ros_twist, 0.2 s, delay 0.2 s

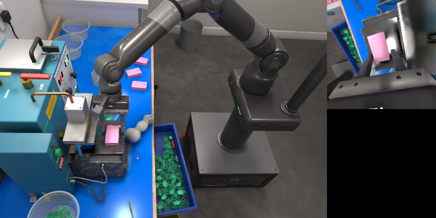R 692 332 159, 0 31 -95, 100 -1 0, 54. Camera 591 801 856, -9 -62 -78, -100 4 8

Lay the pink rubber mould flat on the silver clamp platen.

twist: {linear: {x: -0.059, y: -0.001, z: 0.144}, angular: {x: 0.00, y: 0.00, z: 0.00}}
gripper: {position: 0.054}
